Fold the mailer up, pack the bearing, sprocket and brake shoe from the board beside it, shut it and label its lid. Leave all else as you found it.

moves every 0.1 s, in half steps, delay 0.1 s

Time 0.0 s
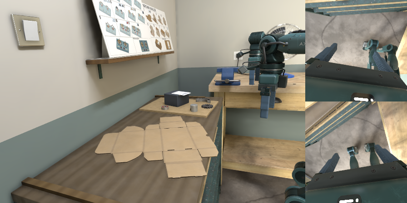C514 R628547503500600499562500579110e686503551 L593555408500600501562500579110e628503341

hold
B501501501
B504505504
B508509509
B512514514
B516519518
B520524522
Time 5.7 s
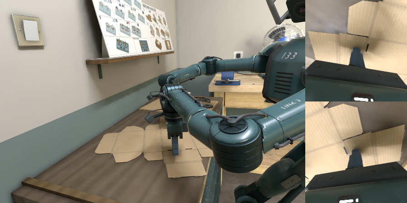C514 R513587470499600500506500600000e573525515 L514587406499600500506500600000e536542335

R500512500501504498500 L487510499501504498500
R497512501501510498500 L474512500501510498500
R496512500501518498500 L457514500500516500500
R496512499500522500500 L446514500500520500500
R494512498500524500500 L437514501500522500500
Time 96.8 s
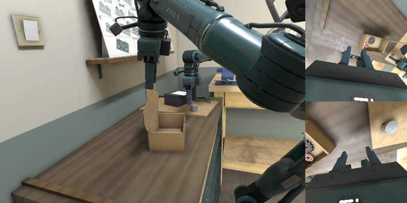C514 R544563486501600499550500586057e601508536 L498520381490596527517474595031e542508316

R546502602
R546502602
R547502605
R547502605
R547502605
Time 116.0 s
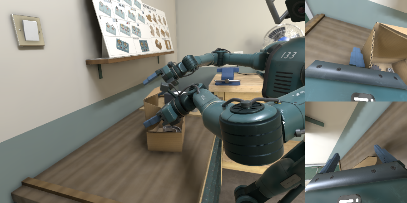C514 R493543478414551504542566562106e591516531 L489561414418550528532500595000e538532324

R506500468500502500500
R517500464
R527498470
R534500464499500502500
R534502458499504502500
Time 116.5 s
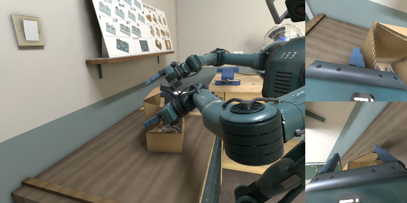C514 R497543472414551506543566562107e588515530 L489562414418550527532501595000e538532324

R528504451497508501500
R517506446496512500500 L505498504
R506510447496516500500 L523498501
R500510452498516499500 L540498497
R497506469 L534496496e502496494
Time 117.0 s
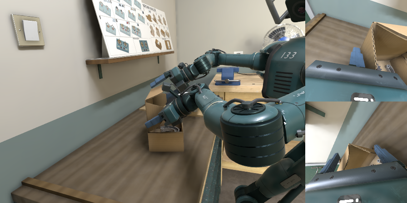C514 R502544460415550515549566557107e580515523 L491562413418550527532501595000e538533323

hold
hold
L501500503
L504498501
R497510497499492502500 L517490500502494494500
R496520494499484502500 L534480501504486489500
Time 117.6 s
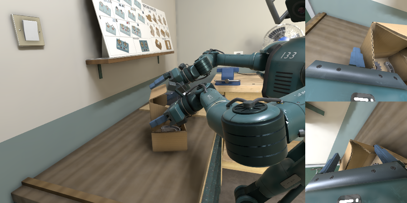C514 R502544457415551517551566556106e576515518 L495561413418550527532501595000e538532323

R496526494500478500500 L542474502505482487500
R502524494498480499500 L544476503505484487500
R524522494498486499500 L545488501508492480500
R545528494501494498497e516506515 L549502502513500473500e503496493
R559536493 L549514500514504469500
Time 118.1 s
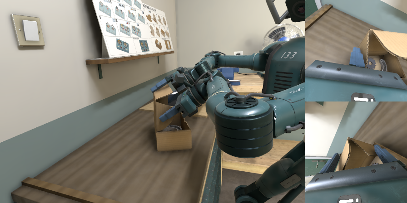C514 R503547456413549504540568562108e580518523 L504557413422559520520493598000e536531327

R558542495506498491500 L553518497514506469500
R555546498516490483500 L563506487514506471500
R548548504528484472500 L576482481512506470500
R539548511533480470500 L582460494512506470500e503476488
R526538515530482473500 L578450514511504472500e489466511
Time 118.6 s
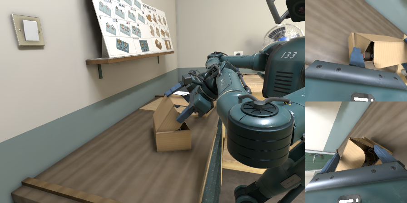C514 R517554456415552502539562568105e585519527 L521557410441574531520476595000e539531321

R515526512520488482500 L552464516507502481500e489478517
L519484507
R500506504
R501502503503502497500
hold
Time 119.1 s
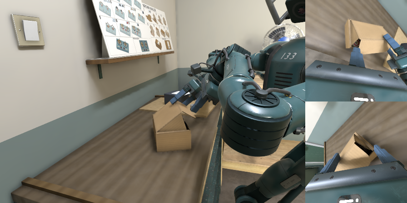C514 R521558458421561502538548579105e587517529 L531550412452579537518468593000e538527322

R499502502
L501504507501500498500
L515516538506494491500
L527532573509486484500
L519538594508488486500
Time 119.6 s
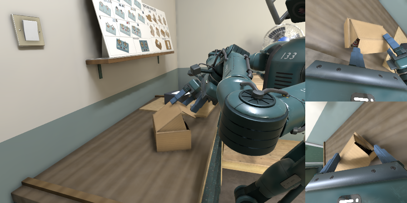C514 R521558458421561503539547579104e586517528 L533552415453580537516466593000e537528326

L501540591504492491500
L485538561
L472536528
L462530504
R501504503501502498500 L458524498e506506481
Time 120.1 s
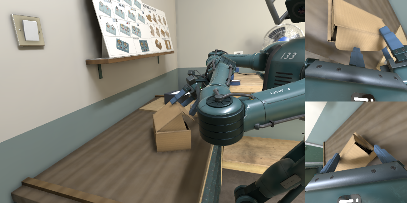C514 R521558458421561503539547579104e586517528 L532561433457582537507463592000e532534344

R510512502503512497500 L472516500
R520522499506518496500 L492510499
R522534500507506492500 L512504498
R518542503508488490500 L524498494
R513552505508482490500 L540490479
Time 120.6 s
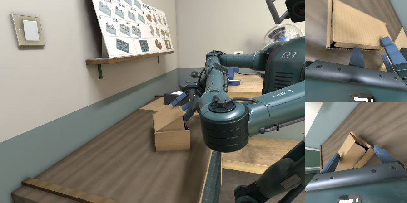C514 R523562458423563510546544577104e583518526 L528565433457582537507462592000e533536341

R509558504507484494500 L550482466
R506552502 L534486473
R504538501 L513494490
R502522501
L500500500
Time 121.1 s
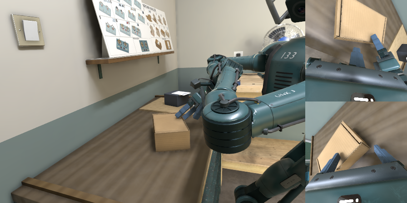C514 R525573459424565505539539583104e586523528 L536563428457582537508462592000e534535339

hold
R502508501504500495500
hold
hold
R503474510514496491460 L472494500497504492515
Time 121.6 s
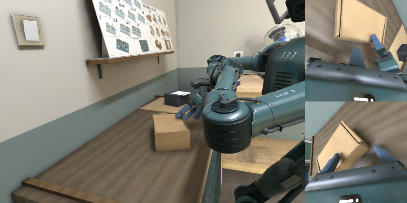C514 R525574459424565505539540583105e586523528 L536563428457582537507462592000e534535339

R507442520526494484460e497434497 L445490498492506482500
R511438532532492485460 L429486495489506478500
R519464544535492484460 L431486496489508478500e497476497
R523484556535492482460 L431486501489508478500
R522486558535492482460 L431488501489508478500
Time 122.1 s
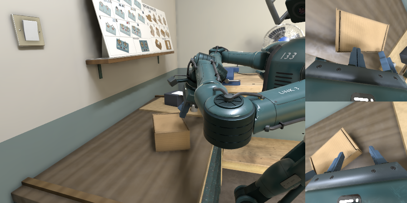C514 R529564467432572516537514592071e587512528 L522560427472590532507468595005e533532337

R522486558535492484460 L431490505489508478500
R523486556533492483468 L432494509488508480500
R524488559533494483500 L432496514488506480500
R522488558535494484500 L433498516490506481500
R522488558535492484500 L445498515491506484500
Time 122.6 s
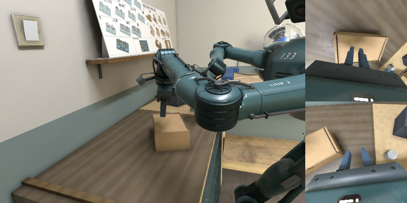C514 R535560482442574534530480593027e594506532 L504558429493597524508477597015e531527346

R522488558535492484500 L461498510494504489500
R521490560535492484500 L481500505
R520492558535492484500e520486508
R520494558533494483500 L498500499500500500500
R520494558533494483500
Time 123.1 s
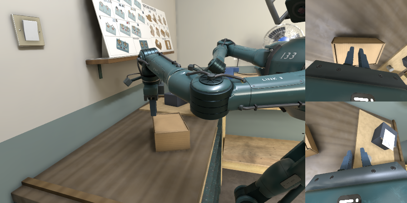C514 R540558497449569552518449584026e600503534 L497557431500598521509479597015e531524356

R519498559535492484500
R518500559535492484500
R518500559535492484500
R518500559535494484500
R516500558533492483500
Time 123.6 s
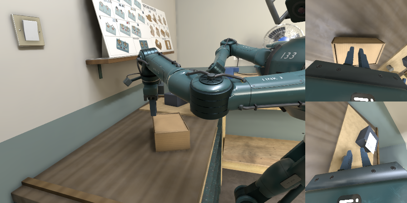C514 R545557513455557568503424565026e605503537 L497557431500598521509479597015e531524356

R516500558533492483500
R516498556535492484500
R517498554535492484500
R515498545527494487500
R511500532519496490500
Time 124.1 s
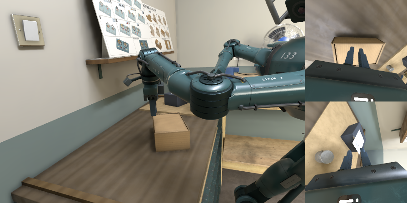C514 R550557527457542580486409540026e612504539 L497557431500598521509479597015e531524356

R504500517510498496500
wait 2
R500500500
R499504502
R496524511500502500500
R490544524500504500500
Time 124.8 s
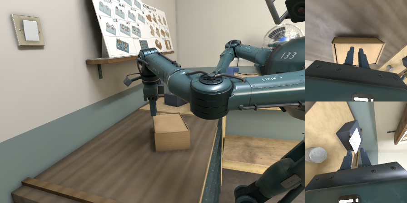C514 R550557531457538582483407534026e614505540 L497557431500598521509479597015e531524356

R485544537
R480530544500502500500e512522507
R482516540e517522507 L500500500
R485508533e519518507
R491502518e515510506
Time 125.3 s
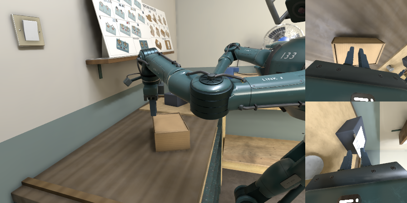C514 R547566540460538583484407534026e615510541 L497557431500598521509479597015e531524356

hold
hold
hold
R500498500500500500474
hold
R500500500
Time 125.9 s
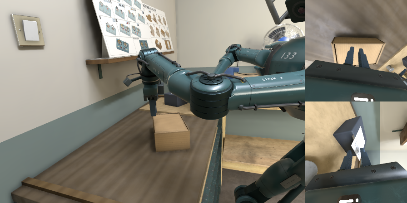C514 R545566542459538583484407534026e617511542 L497557431500598521509479597015e531524356

hold
hold
hold
hold
hold
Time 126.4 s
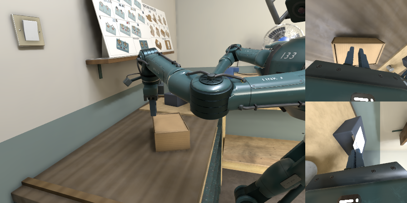C514 R545566542459538583484407534003e617511542 L497557431500598521509479597015e531524356

hold
hold
R501500498
R501490498
R499472497
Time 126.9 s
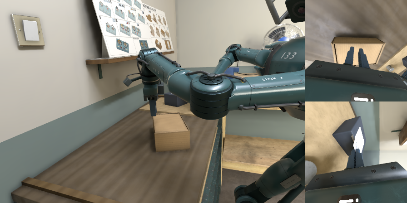C514 R545565542459537584483407533002e617511542 L497557431500598521509479597015e531524356

R495446485498496499500
R488428465498492499500
R472444435498484499500
R460470411499476497500
R454486398501472496500
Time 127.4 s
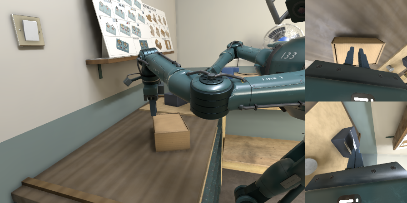C514 R542553532453539579479408532000e617506541 L497557431500598521509479597015e531524356

R457488397502472494500
R457490397500472494500
R457488397500470494500
R460492396501470496500
R462494395501472496500
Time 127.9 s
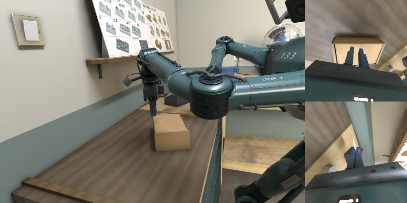C514 R530550505436540565467409524000e598499533 L497557431500598521509479597015e531524356

R467500392502472494500
R472502392502472494500e439480443
R477506390501470496500e442466430
R477506390501472496500e446468425
R480508389502472494500
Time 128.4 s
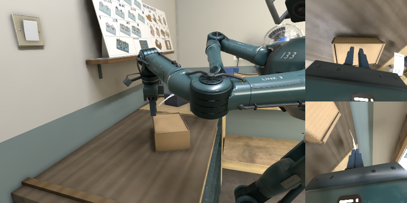C514 R523550477423542548459410512000e581494518 L497557431500598521509479597015e531524356

R479510390502472494500
R482510389501472496500
R482510394501472496500e465490430
R487516419501478496500e477482439
R491522451501486498500
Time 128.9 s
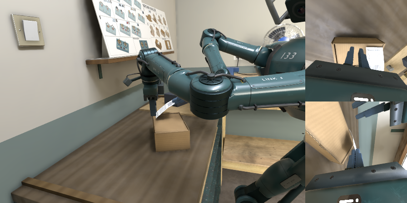C514 R517553449415545529453412500000e569491499 L497557431500598521509479597015e531524356

R497518480
R500508496500498500500
hold
hold
R505500498500504500500 L506508513491494501500
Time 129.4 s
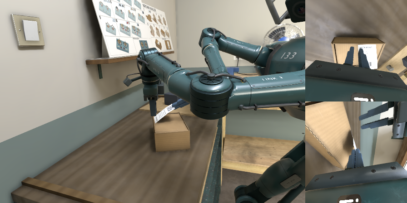C514 R517556445414545526453412497000e567490493 L497557431500598521509479597015e531524356

R513502494500506500500 L511516526485490500500
R515510495 L516518535480488501500
R516518498 L515518532480486501500
R515534500 L517520533480486501500
R517546500 L517522528483488500500
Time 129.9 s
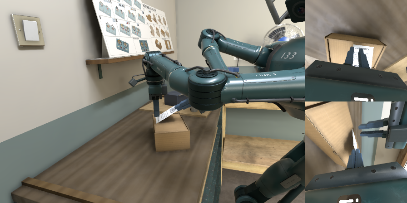C514 R520558444415545528453412499000e566492491 L500561438499600506500494600015e531523366

R511534500 L510536519489492500500
R504512500 L504548506
L500538500
hold
hold
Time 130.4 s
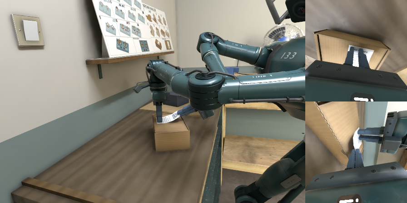C514 R522564444415545528453412499000e563495489 L502569441498600500495500600015e533526373

R500502500500500500514
R500500500
hold
hold
hold
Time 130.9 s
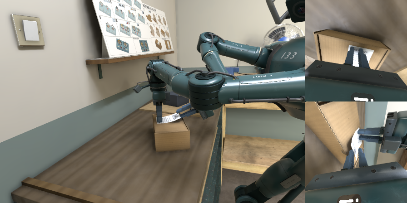C514 R522564444415544528453412499014e563495489 L502569441498600500495500600015e533526373

hold
R504500501
R526492500
R550484494e503476486
R561486477e499470454
R559492461e495472427 L500506500
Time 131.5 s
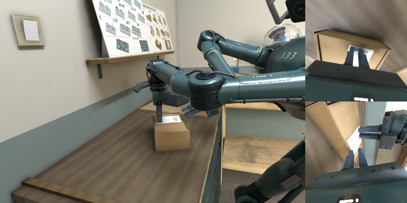C514 R529562443415545528453412499014e564493488 L502569441498600500495500600015e533526373

R547498456e496474423 L500498500
R533500466e501478434 L499490504e500486506
R516500481e502486462 L499486525500498500500
Re501494487 L501492546
L502512539
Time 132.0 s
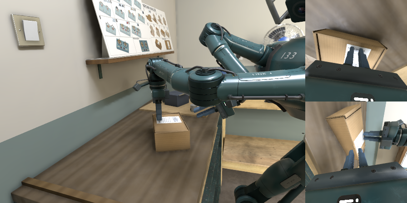C514 R538561435415544529453412498014e563487472 L502567444498600500494500600015e533524375

L499522514
L498508499
L504490500499500502500
L532488502498500510500
L557494503499500519500
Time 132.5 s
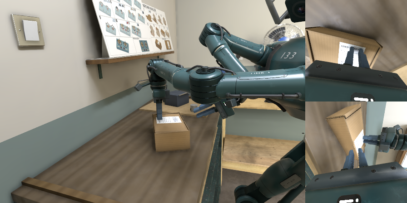C514 R538561435415545529453412499014e563487472 L503568448497600499494500600015e535523381

L547514501500500515500
L518524498
L501508498
L500490496
L501488475
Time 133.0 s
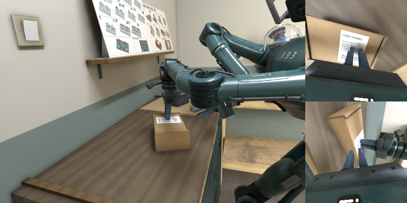C514 R538561435415544528453412499014e563487472 L510569448488599499494500600015e534525376

L503492456
L501512464e492506460
L499522487e497506486
L500506500e499496502
L504490500499500502500
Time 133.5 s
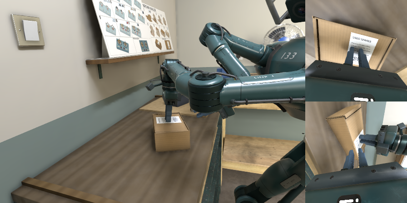C514 R538561435415544528453412498014e563487472 L511569442488599500494500600015e532526369

L532488502498500510500
L554494504499500519500
L543512504499502514500
L517524500
L503508499500500500500
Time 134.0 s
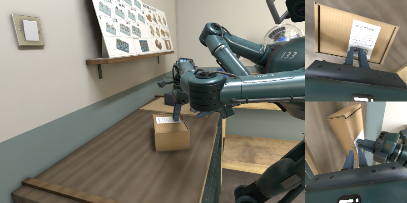C514 R538561435415544529453412498014e563487472 L519569442479598499495500600015e532525369

L500492504
L499488525
L496492543
L499512536
L499526514
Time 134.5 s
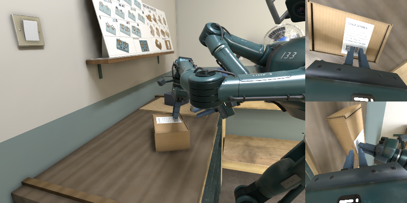C514 R538561435415544529453412499014e563487472 L518568448479598499495500600015e533525373

L499520502
L498518499
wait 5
R497502501
hold
hold
R497500501
hold
R497500501498500499536 L496498499500500500535
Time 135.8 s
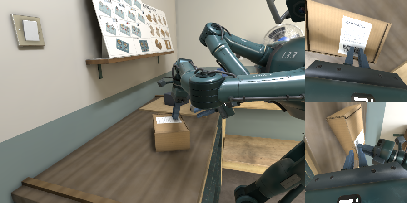C514 R538561435415544529453412498014e563488472 L518569449479598499495500600015e533525375

L495464496501500498500
L486432486505504498500
Re500502500 L479420472510508496500e490462460
L470426462515512495500
L467430459517514494500
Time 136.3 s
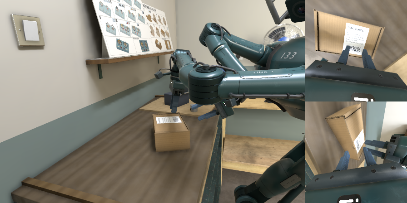C514 R538561435415545528453412499047e563487472 L516558446481598503497496600043e532521371

L472440463515512495500
L477452471510508496500
L486470481506506496500
hold
hold
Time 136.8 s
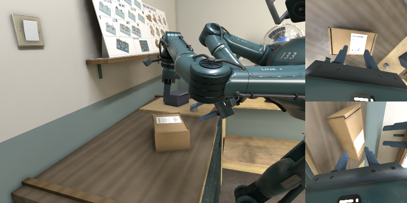C514 R538561435415545528453412499050e563488472 L509544438486598516506485599050e531517360

hold
hold
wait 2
R503500499
hold
hold
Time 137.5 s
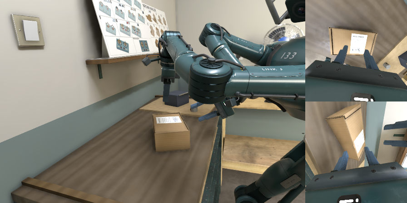C514 R538561435415545528453412499050e563488472 L509544437486598516506485599050e531517359

hold
hold
hold
hold
hold
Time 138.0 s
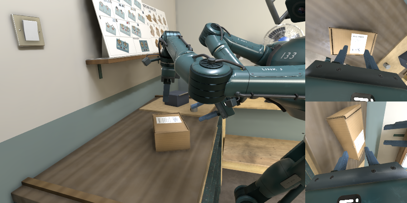C514 R538561435415545528453412499050e563488472 L509544437486598516506485599050e531517360

hold
hold
hold
hold
hold
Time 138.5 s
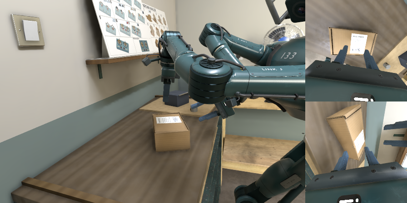C514 R538561435415545528453412499050e563488472 L509544437486598516506485599050e531517360

done
